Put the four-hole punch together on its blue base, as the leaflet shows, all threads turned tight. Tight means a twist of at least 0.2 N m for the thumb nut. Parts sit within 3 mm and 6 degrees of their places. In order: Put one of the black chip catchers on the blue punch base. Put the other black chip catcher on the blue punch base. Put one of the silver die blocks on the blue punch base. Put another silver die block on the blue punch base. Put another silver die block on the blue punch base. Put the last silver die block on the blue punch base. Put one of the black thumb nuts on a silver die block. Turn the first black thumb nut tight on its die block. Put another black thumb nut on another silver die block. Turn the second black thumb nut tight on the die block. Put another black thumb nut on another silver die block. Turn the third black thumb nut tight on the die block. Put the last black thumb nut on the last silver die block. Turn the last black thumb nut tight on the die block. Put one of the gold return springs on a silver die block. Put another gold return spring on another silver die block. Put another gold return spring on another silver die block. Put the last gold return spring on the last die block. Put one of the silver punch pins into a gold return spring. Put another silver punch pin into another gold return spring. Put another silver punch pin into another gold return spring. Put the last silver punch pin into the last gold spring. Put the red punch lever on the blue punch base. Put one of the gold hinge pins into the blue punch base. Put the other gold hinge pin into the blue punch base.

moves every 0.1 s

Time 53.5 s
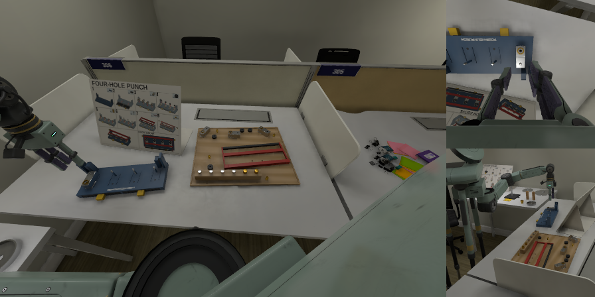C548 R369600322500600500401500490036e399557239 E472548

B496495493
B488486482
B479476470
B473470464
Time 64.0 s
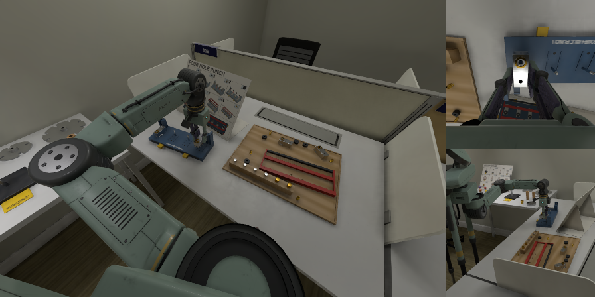C548 R472614365500600500410500544025e423562289 E512548

R501507501
R502507500
R500505500
R498503499
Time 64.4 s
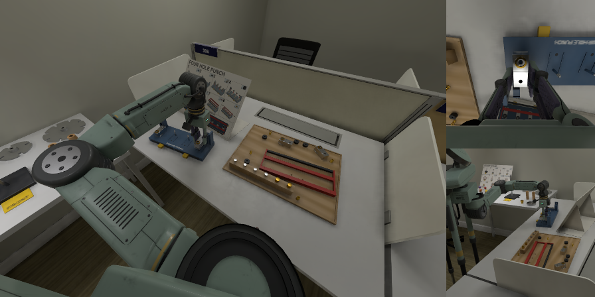C548 R472616365499600500410499544025e423563290 E512548

R498503499500500499500
R499503500
hold
hold
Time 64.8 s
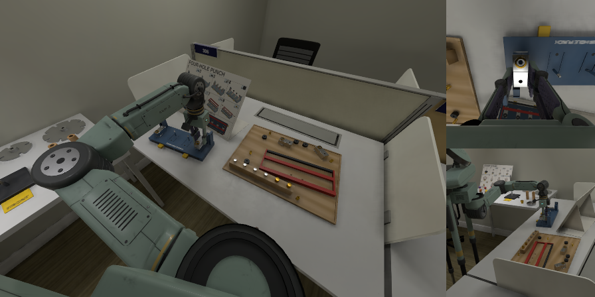C548 R472616365501600501410500544025e423564289 E512548

R499501501
R499499502
hold
R500501501
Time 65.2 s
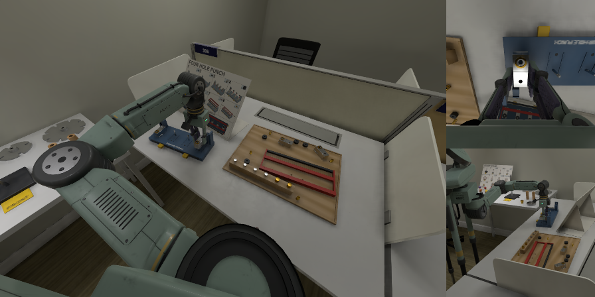C548 R472616365500600500410500544025e423564290 E512548

R501501499
R502502497
R501503498
hold
